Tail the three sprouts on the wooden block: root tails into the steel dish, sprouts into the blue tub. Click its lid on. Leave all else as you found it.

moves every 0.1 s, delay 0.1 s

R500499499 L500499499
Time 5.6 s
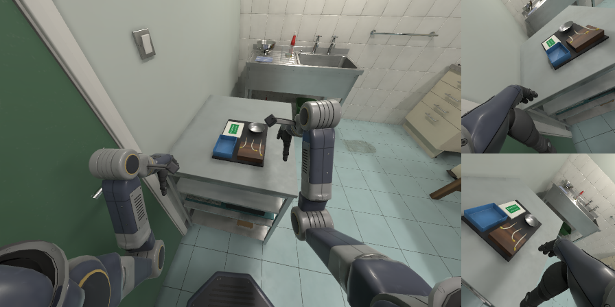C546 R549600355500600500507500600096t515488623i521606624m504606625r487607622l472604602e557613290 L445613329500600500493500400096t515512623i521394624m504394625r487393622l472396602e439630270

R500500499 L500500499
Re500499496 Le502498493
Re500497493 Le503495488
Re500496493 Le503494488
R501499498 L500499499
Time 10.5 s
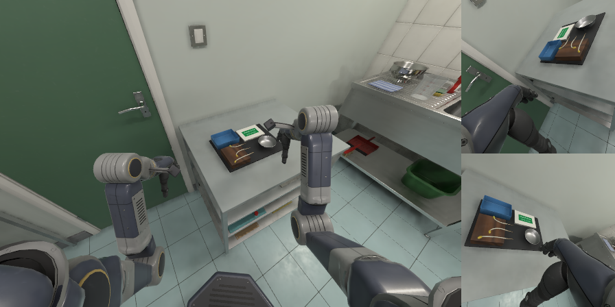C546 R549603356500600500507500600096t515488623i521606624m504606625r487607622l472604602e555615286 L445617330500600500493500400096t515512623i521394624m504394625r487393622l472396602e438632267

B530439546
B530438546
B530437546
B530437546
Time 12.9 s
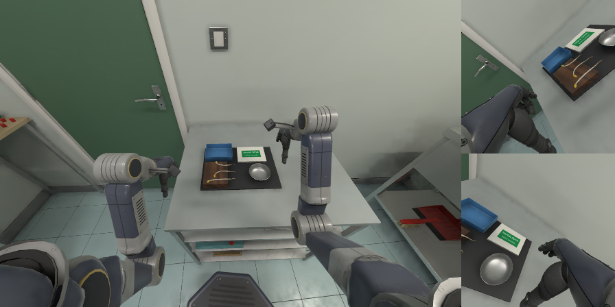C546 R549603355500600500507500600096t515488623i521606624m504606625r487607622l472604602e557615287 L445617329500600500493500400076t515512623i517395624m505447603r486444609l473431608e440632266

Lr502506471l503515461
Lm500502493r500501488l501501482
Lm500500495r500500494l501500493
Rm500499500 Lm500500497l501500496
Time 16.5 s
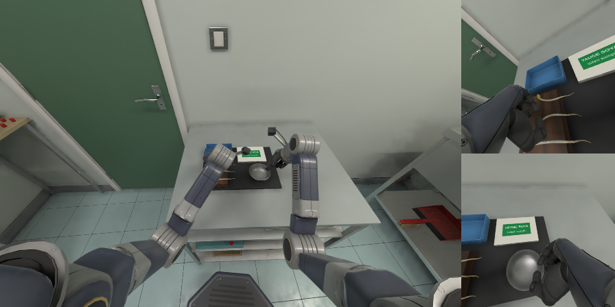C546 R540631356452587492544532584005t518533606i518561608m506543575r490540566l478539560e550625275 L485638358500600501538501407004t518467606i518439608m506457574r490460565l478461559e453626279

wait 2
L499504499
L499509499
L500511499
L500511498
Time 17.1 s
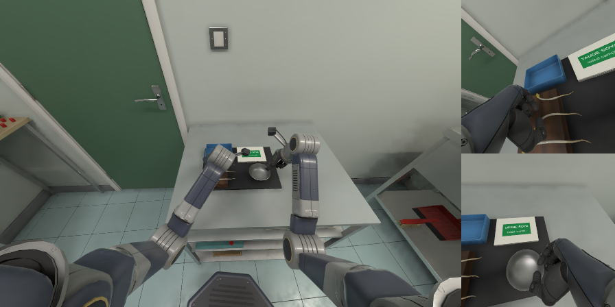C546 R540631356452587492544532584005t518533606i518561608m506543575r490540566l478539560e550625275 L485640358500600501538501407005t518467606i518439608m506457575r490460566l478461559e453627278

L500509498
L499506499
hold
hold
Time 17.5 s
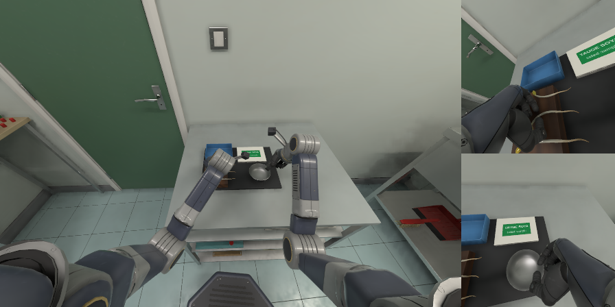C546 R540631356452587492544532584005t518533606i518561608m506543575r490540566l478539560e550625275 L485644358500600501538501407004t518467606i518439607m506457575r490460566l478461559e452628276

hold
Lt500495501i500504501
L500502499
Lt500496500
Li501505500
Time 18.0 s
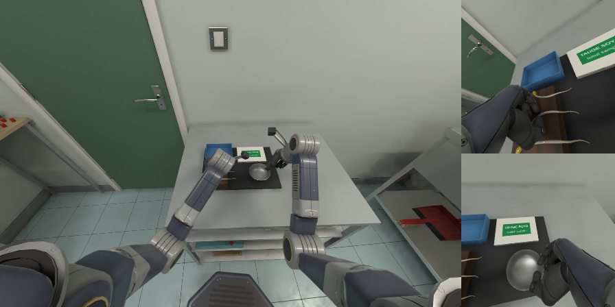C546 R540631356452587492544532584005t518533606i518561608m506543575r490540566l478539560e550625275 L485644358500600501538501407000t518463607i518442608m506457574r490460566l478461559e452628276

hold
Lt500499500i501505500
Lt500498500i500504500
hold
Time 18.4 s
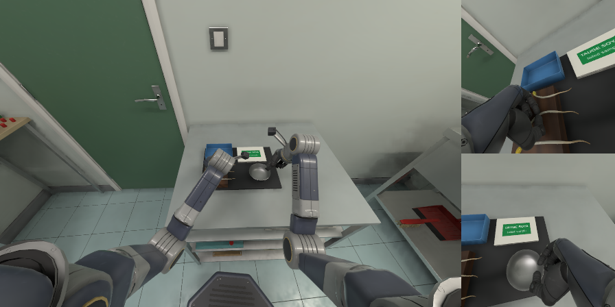C546 R540631356452587492544532584005t518533606i518561608m506543575r490540566l478539560e550625275 L485644358500600501538501408000t518462606i519446607m506457574r490460566l478461559e452628276

Lt500501500i499500500
Lt500498498i500502499m500500498r500500499l501500499
Lt501497498i501503498m500500497r500500497l501500497
Lm500500497
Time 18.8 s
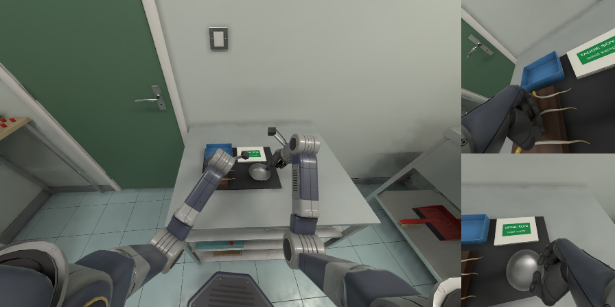C546 R540631356452587492544532584005t518533606i518561608m506543575r490540566l478539560e550625275 L485644358500600501538501407000t518462606i519447607m506457573r490460565l479461559e452628276

L500501498t500496498m500500497r500500497
L500499498m500500497r500500497l501500498
L500495498m500500497l501499498
L500490499m500500497r500500497l500499498
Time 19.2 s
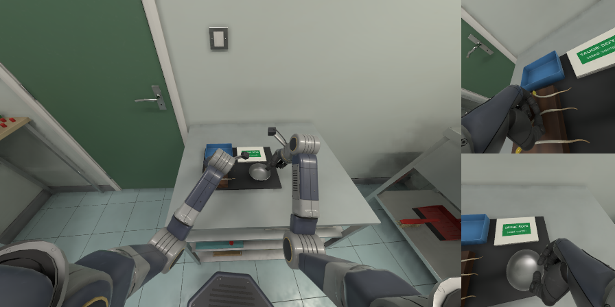C546 R540631356452587492544532584005t518533606i518561608m506543575r490540566l478540560e550625275 L485644358500600501538501407000t518461605i520447607m506456570r490460561l479461556e452628276

L503485500502501500500i500504499m500500497r500500497l500500498
R498500499 L508483500505504500500
R497501499 L517486501509508501500i500504498m500500497r500499498l500499498
R495503499 L526491503514512503500
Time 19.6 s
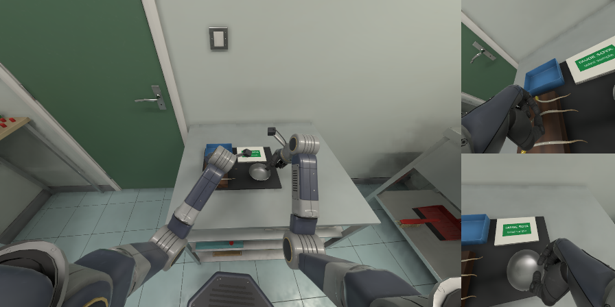C546 R539632356452587492544532584005t518533606i518561608m506543575r490540566l478539560e550625275 L487638359500600506534506406000t517461606i519447608m507456566r490460559l479460553e453627278

R494504500499500500500 L532494505518516503500
R494504500 L535496505519517503500m500499498r499499499l500499499
R495503501 L535498505519517503500
R494504501499501500500 L535501505520517503500
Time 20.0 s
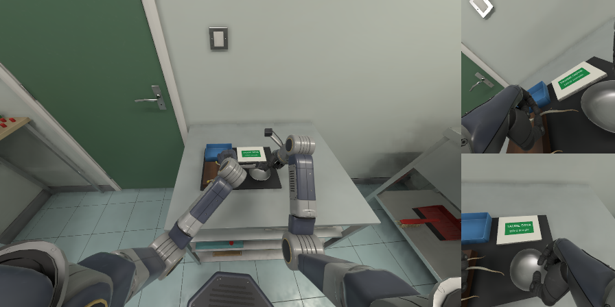C546 R537633356452587491544533583005t518533606i518561608m506543575r490540566l478539560e549625275 L502635362499595532510532406000t517461606i519447608m507456564r490459557l478459552e452629273

R494504500 L534503505520517502500r500499499
R494503500500500499500 L533503505519517502500
R495503500 L527503504516515502500
R496502500 L519503502512510501500
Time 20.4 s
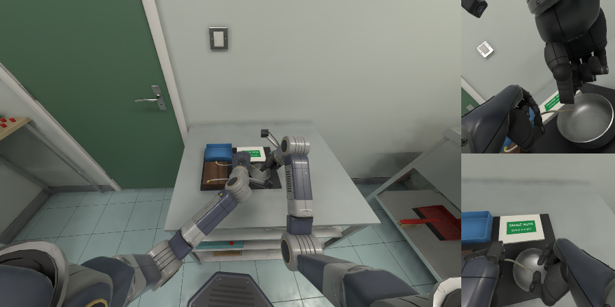C546 R534635357452587490545534583005t518533606i518561608m506543575r490540566l478540560e549625275 L517636366507582557485557419000t517461606i519447608m507455563r490458556l478458551e450631268

R498501499 L511502501507506500500e496500501
R499500499
hold
hold
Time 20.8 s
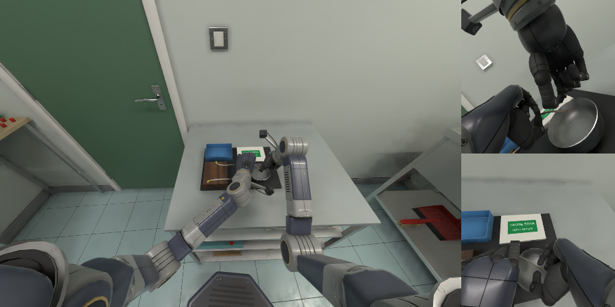C546 R534636357452587490545534583005t518533606i518561608m506543575r490540566l478539560e548625274 L522636367511577563479564426000t517461606i519447608m507455563r490458556l478458551e449632268

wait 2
R500501501
R500503503500499500500
R500505504500498499500
R499507504
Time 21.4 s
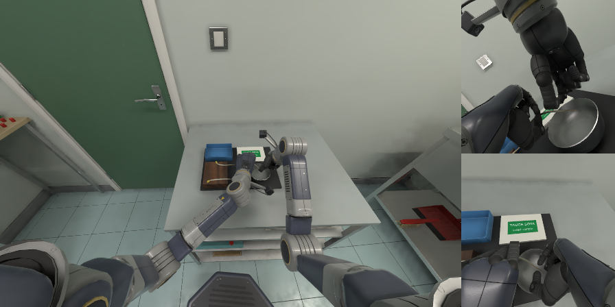C546 R534637358453587490544534583005t518533606i518561608m506543575r490540566l478540560e548625275 L521636367511577563479564426000t517461606i519447608m507455563r490458556l478458551e449632267

R497507501
R496507499
R497505498 Lt501497499i501504497r500499499
R498503498
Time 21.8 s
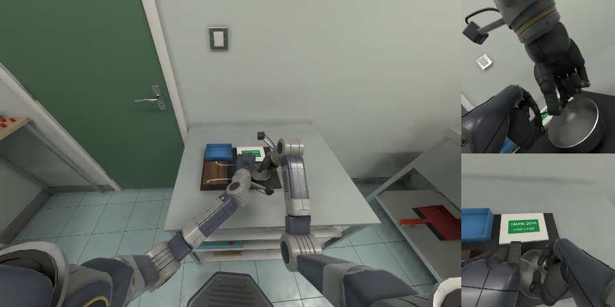C546 R533640359453588489544533584005t518533606i518561608m506543575r490540566l478539560e548625274 L521636367511577563479564426000t517461606i519447608m507455563r490458556l478458551e449632267

hold
hold
hold
R500500501
R501501503
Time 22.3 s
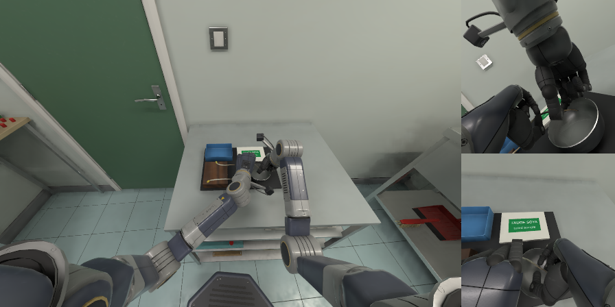C546 R532641359453588489544533583005t518533606i518561608m506543575r490540566l478540560e548626273 L521636367511577563479564426000t518461606i519447607m507455563r490457556l478458551e449632267

hold
hold
hold
Rt500505501i501495500
hold
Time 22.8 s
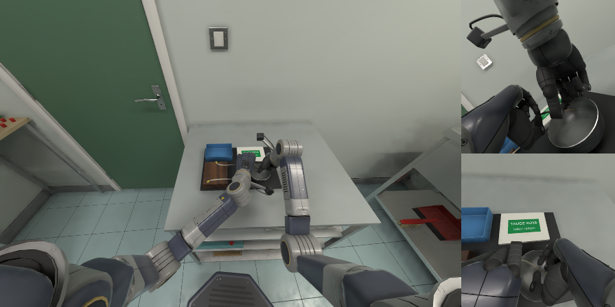C546 R533641360453588489544533584005t518533606i518561608m506543575r490540566l478540560e548625274 L521636367511577563479564426000t518461606i519447607m507455563r490457556l478458551e449632267

Rt500504500i500495500
Ri500495500
Ri500495500
Rt500501500i501495499
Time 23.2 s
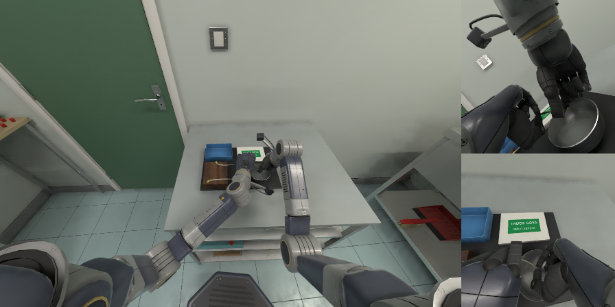C546 R533641360453588489544533584000t518537606i519555608m506543574r490540566l478540560e548625274 L521636367511577563479564426000t518461606i519447607m507455563r490457556l478458551e449632267

Rt500502500
Rt500501500i500499499
Rt500502499i500498499m500500499r500500499l501500499
Rt500502498i500497498m500500497r500500497l500500497
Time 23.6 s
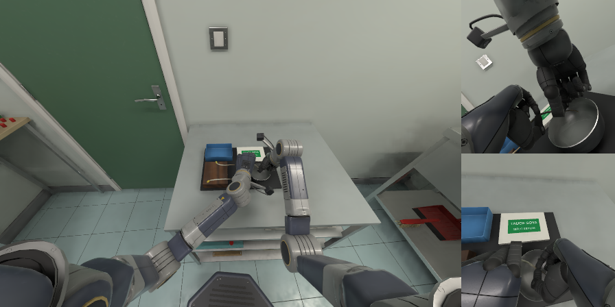C546 R533641360453588489544533583000t517538607i519552608m506543574r490540566l478540560e548625274 L521636367511577563479564426000t518461606i519447607m507455563r490457556l478458551e449632267

Rt500501499
R500500498t500502499m500500497r500500497
R500500497i500498499m500500497r500500497l501500498 L498498500
R500499496r500501498 L496497502
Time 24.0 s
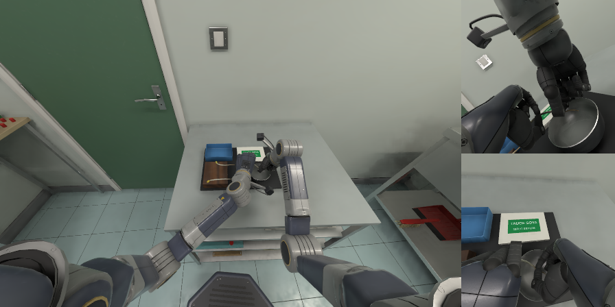C546 R533641360453588489544533583000t517538606i519551607m507543571r490540563l478540557e548625274 L521636367511577563479564426000t518461606i519447607m507455563r490457556l478458551e449632267

R500498496m500500498r500501498 L490495505
R499498497500500499500 L483492510498502501500
R498498497501500497500 L474494517494504502500
R496497496502500494500 L467497524489508503500
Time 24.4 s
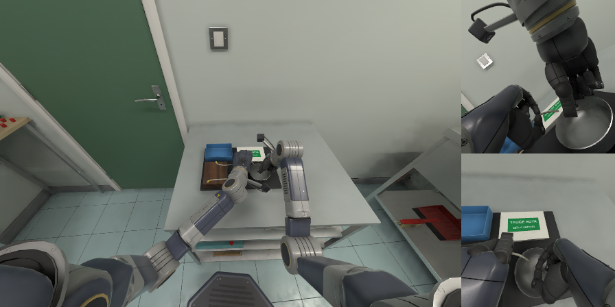C546 R533641359454588489544533583000t517538606i519551608m507543569r490541561l479540556e548626273 L517635369511578562478562425000t518462606i519447607m507455563r490457556l478458551e448632268

R494497494502500493500 L463500529486511504500
R494496493502500492500 L462502531485512505500
R495496494502501492500 L462504531484512505500
R496496495502501493500 L461506531483513505500
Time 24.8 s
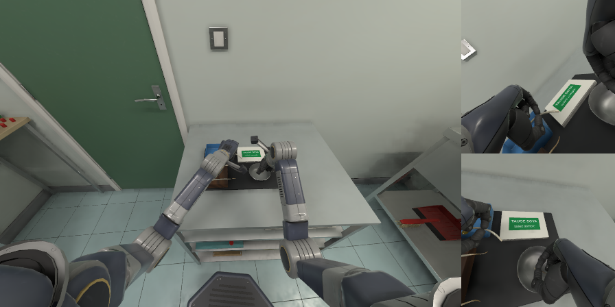C546 R531640357463593492547526584000t517538606i519551608m507543569r490541561l479540556e548627271 L502635381513589544463546419000t518462606i519447607m507455563r490457556l478458551e440626279

R497497495502500495500 L461506532482513504500
R498498496501500497500 L470502525486510503500
L482500515492507502500
L492500506496504501500
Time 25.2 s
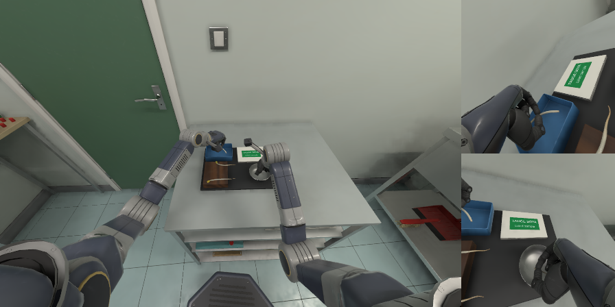C546 R530639355471595495550520584000t517538606i519551608m507543569r490541561l479540556e547627270 L485638394512597518446522419000t518462606i519447607m507455563r490457556l478458551e431612296

hold
hold
hold
hold
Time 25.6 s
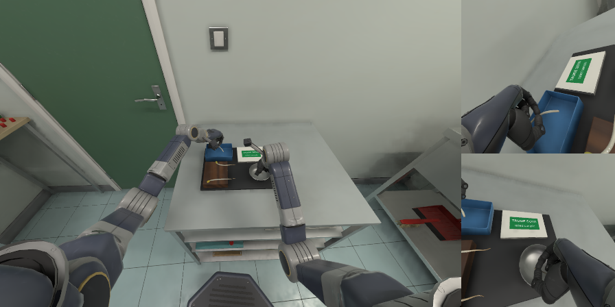C546 R530639355471595495550520584000t517538606i519551608m507543569r490541561l479540556e547627270 L483638396512598514443519420000t518461606i519448607m507455563r490457556l478458551e431609299

hold
Lt500498500i501505497
L502499498
hold
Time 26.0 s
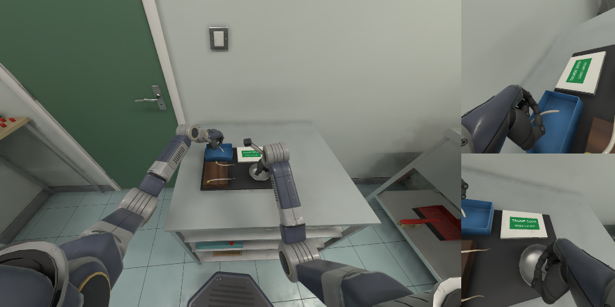C546 R530639355471595495550520584000t517538606i519551608m507543569r490541561l479540556e547627270 L483638396512598515443519420000t518462606i519448607m507455563r490457556l478458551e431609299

hold
hold
R500504499 L500504499
R500509499 L500509499
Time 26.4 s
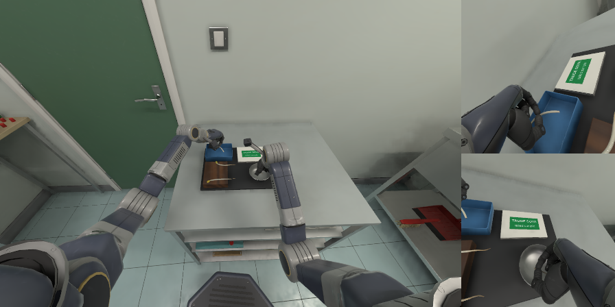C546 R530639355471595495550520584000t517538606i519551608m507543569r490541561l479540556e547627270 L484638396512598515443519420000t518462607i519448607m507455563r490457556l478458551e431609299

R501513499 L500516499
R501514499 L500520499e501502498
R500509499 L500517499
R500503499 L500511499
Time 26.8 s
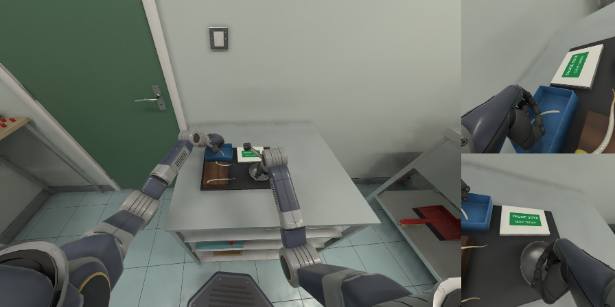C546 R530645355471595494550520584000t517538606i519551608m507543569r490541561l479540556e547628268 L484646396512598514443519420000t518462607i519448607m507455563r490457556l478458551e431610297

L501505498
hold
hold
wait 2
Rt501502499i500499500 Li501503497
